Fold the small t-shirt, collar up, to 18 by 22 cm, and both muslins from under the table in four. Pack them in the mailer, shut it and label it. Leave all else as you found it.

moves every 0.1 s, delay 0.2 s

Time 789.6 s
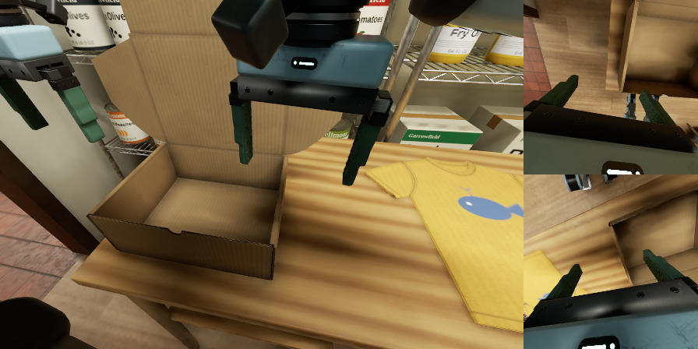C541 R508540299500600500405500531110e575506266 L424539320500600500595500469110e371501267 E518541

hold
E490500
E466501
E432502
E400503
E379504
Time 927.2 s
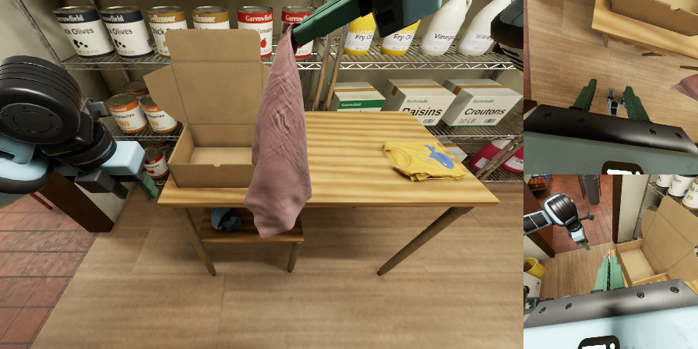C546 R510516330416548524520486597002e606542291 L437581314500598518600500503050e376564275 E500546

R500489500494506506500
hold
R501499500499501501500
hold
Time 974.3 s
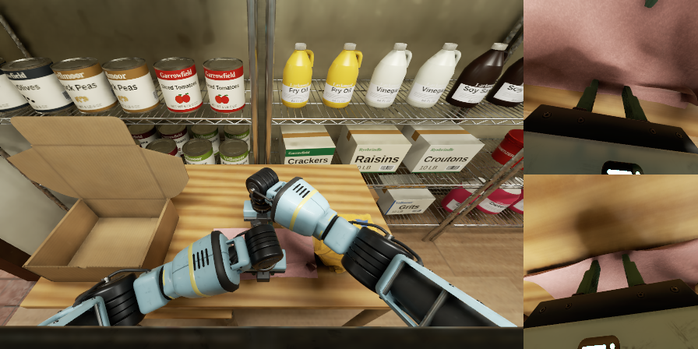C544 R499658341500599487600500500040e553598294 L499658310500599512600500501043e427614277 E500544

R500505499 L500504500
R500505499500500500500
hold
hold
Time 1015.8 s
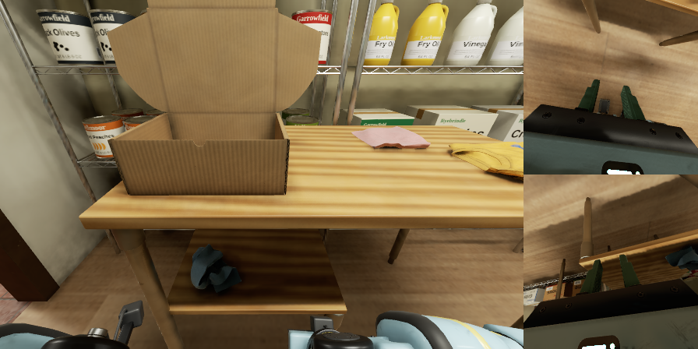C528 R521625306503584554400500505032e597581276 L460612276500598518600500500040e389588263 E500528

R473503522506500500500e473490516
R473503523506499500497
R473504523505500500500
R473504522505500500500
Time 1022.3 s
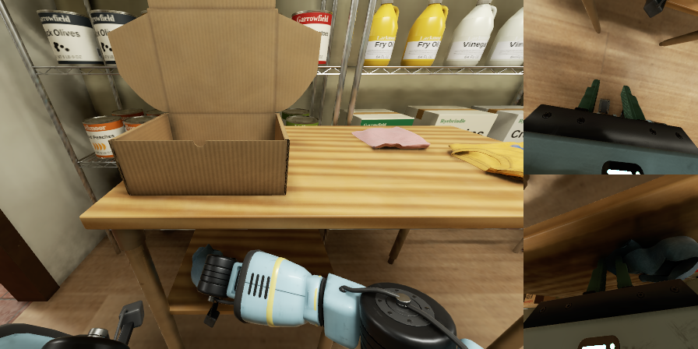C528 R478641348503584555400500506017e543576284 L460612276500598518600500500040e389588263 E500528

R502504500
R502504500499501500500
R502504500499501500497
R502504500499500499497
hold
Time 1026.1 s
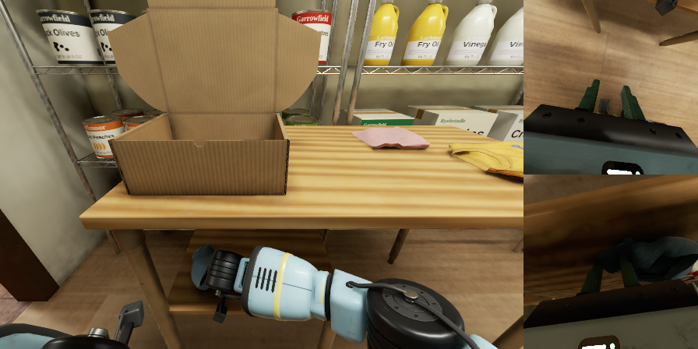C528 R478641351496584554400500492031e545575285 L460612276500598518600500500040e389588262 E500528

R500502500
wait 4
R500503500500500500493
hold
R501503500
hold
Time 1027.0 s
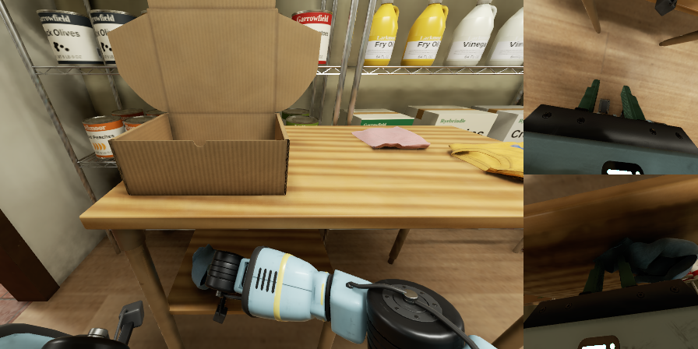C528 R478641351496583555400500492024e545575285 L460612276500598518600500500040e389588263 E500528

R501504500499500499494
hold
R502504500499500499494
R502503500
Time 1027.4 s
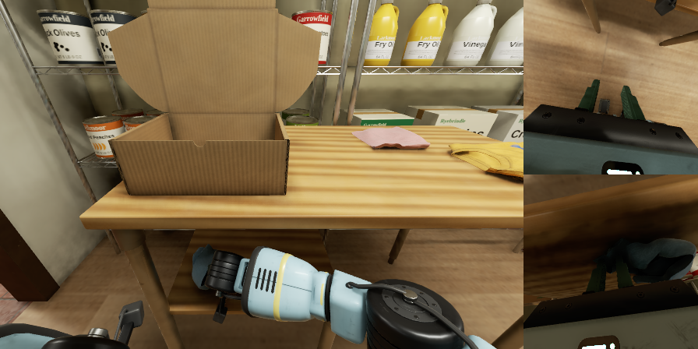C528 R478641351496584555400500492018e545575285 L460612276500598518600500500040e389588263 E500528

R502503500500501500495
R502504500
hold
R502504500499500499500
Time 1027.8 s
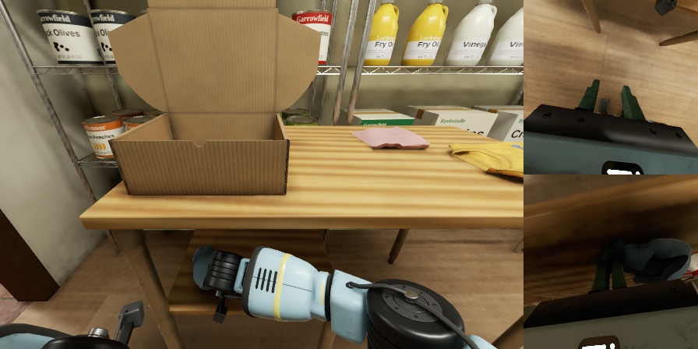C528 R478641351495583555400500492006e545575285 L460612276500598518600500500040e389588263 E500528

R502504501499500499495
hold
hold
R502503500
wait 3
R501502500
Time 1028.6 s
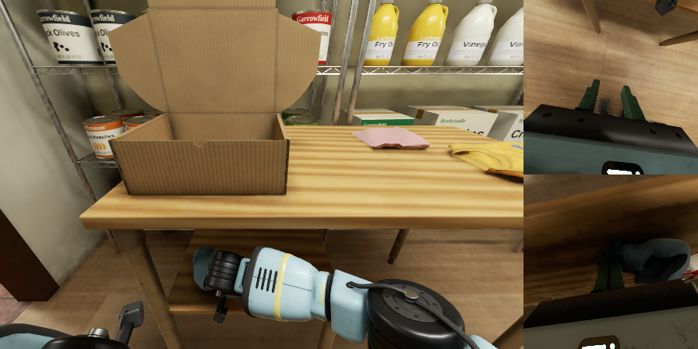C528 R478641351496584554400500492002e545575285 L460612276500598518600500500040e389588263 E500528

R501501500
R501499499502500500500
R501495497505500500500
R502490494508500500500
R502485491509500501500
R505485488508499501500
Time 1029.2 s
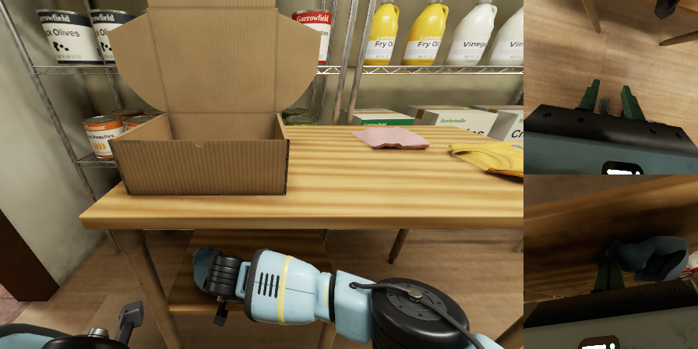C528 R478639349496580560400501492002e548574286 L460612276500598518600500500040e389588262 E500528

R507486485507498500500
R509487482506498500500
R511488480506498501500
R513488479506498501500
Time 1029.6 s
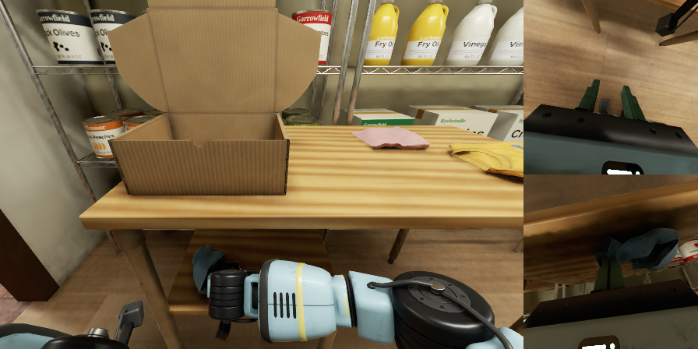C528 R481632343493573568401500490002e557573287 L460612276500598518600500500040e389588262 E500528

R514488477506498500500
R514488477506499500500
R514488477505499500500e517493502
R513487478504498500500e515485504
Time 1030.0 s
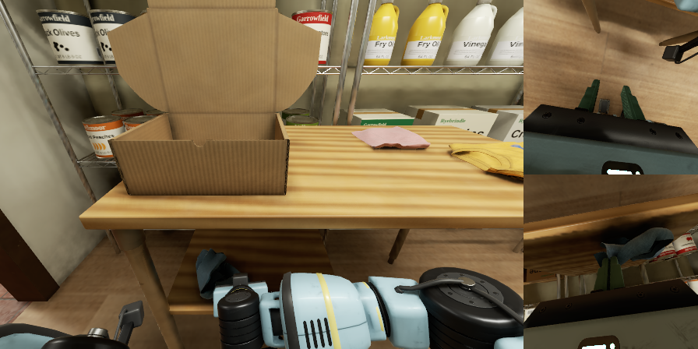C528 R487627333491566575401500487002e567572287 L460612276500598518600500500040e389588262 E500528

R512487478502497500500e515484503
R511487478499496500500
R510487478497496499500
R510487479496495498500
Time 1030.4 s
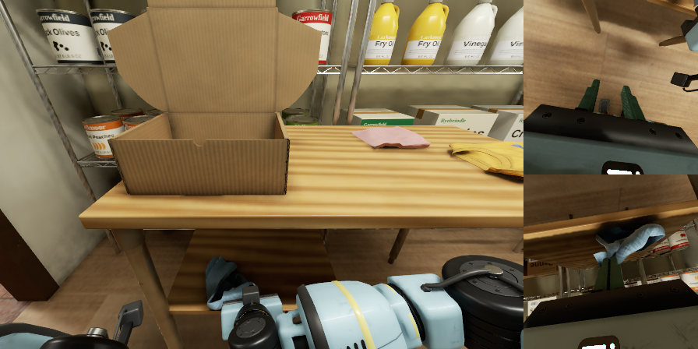C528 R492621323487564576401500483002e574566288 L460612276500598518600500500040e389588263 E500528

R510487479496495499500
R510486479496495499500
R510485478496495499500
R510485478496496499500
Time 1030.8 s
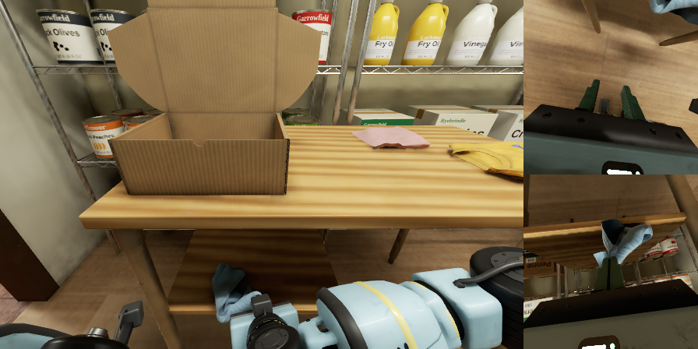C528 R497615314483568571403501476002e580562288 L460612276500598518600500500040e389588262 E500528

R510485479496496499500
R509485479496495499500
R509485480497495499500
R507488484497496499500
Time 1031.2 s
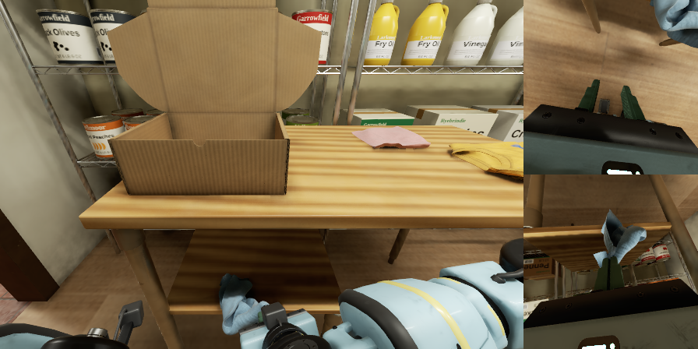C528 R501609305479572566405500469002e586557287 L460612276500598518600500500040e389588262 E500528

R505491488
R503495494499499499500
hold
hold
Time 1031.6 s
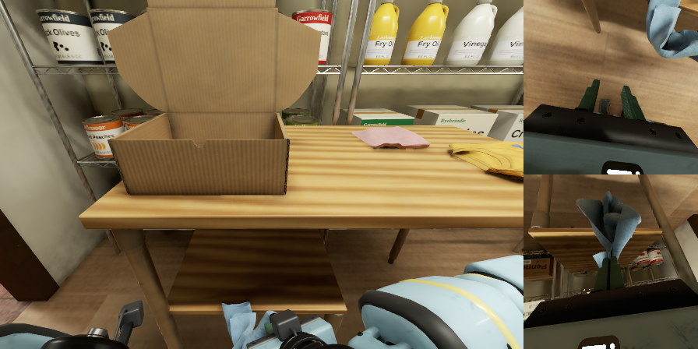C528 R503604300477574563406501465002e589554287 L460612276500598518600500500040e389588262 E500528

hold
hold
R500499500 L500499500
R500496500e501497498 L500496500e501497499
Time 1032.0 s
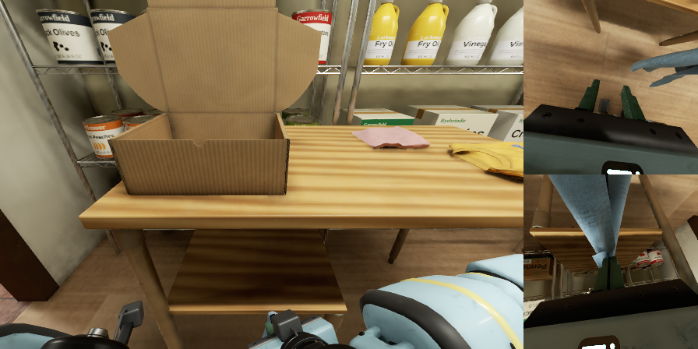C528 R503605300477574563406501465002e589554287 L460612276500598518600500500040e389588262 E500528

R500492500e501494497 L501493500e501493498
R500489500e502491496 L501489500e501489496
R500487500e502487495 L500486500e500487494
R499483500e502483494 L500483500e500483493
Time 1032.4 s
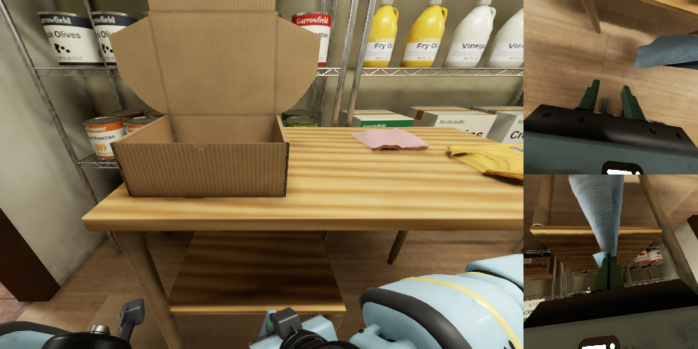C528 R503605301478575563406501465002e589554287 L460612277500598518600500500040e390589263 E500528

R500480500e502480493 L500481500e501480492
R500477500e502477492 L500478500e501479492
R500474500e502475492 L500475500e502478494
R500474500e502475493 L500474500e502477495
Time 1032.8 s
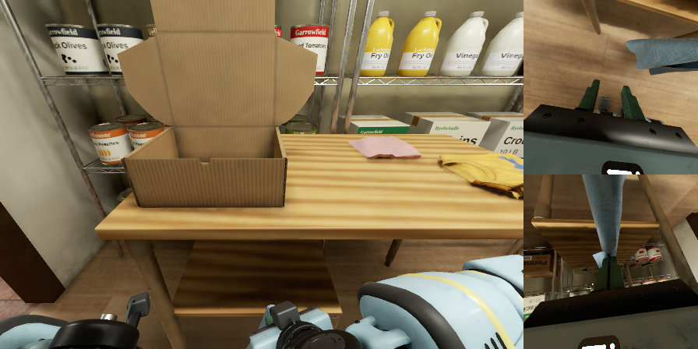C528 R503606304477574563406501465002e590556288 L460613280500598518600500500040e390590263 E500528

R500476500e502476493 L500475500501500500500e501477495
R500479500e502478493 L500479500e501478494
R500480500e501479494 L500481500e500479493
R500480500e501478494 L500480500e500479494
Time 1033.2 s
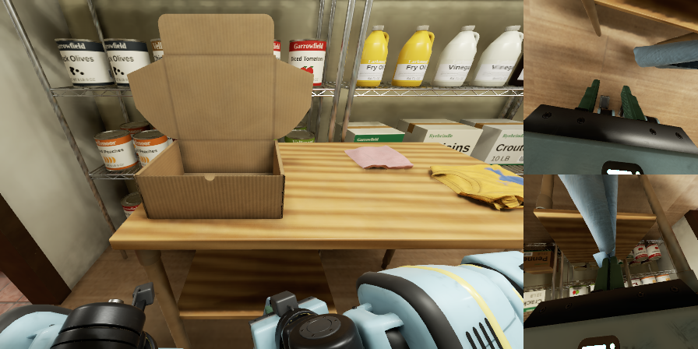C528 R503606308477574563406501465002e591556288 L460613284500598519600500500040e390591265 E500528

R500479500e501478494 L500479500e501479495
R500480500e501479494 L500480500e501479495
R500480500e501479494 L500480500e501479495
R500481500e501479495 L500480501e500479495
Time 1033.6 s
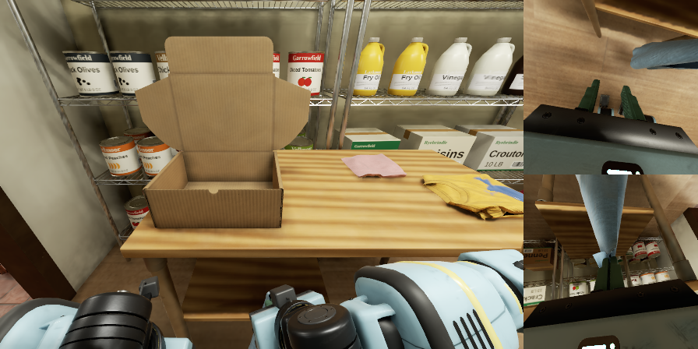C528 R503607311477574563406501465002e591556289 L460615287500598519600500500040e391592266 E500528

R500479500e501478495 L500480500e501479496
R500479500e501479495 L500480500e501480496
R500478500e501478496 L500478500e501479497
R500479500e501478496 L500479500e501479497
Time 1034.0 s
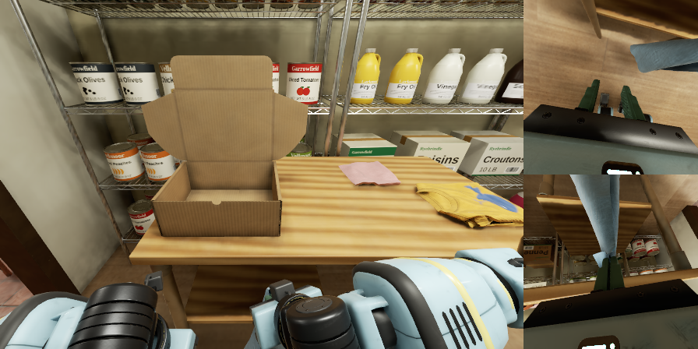C528 R503607314478574563406501465002e591557290 L460616290500598519600500500040e391593267 E500528

R500480500e501479496 L500480500e501480497
R500481500e501480496 L500480501e501480497
R500479501e501478496 L500478501e501480498
R500478501e501478497 L500479500e501480498
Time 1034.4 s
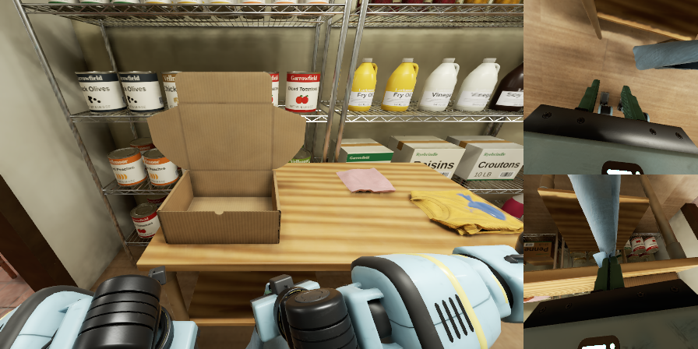C528 R503608317477574563406501465002e592557291 L460616293500598519600500500040e391593268 E500528

R500479500e501479497 L500480500e501480498
R500480500e501480497 L500480500e501480498
R500480500e501480497 L500480500e501480498
R500480500e501480497 L500480500e501480498
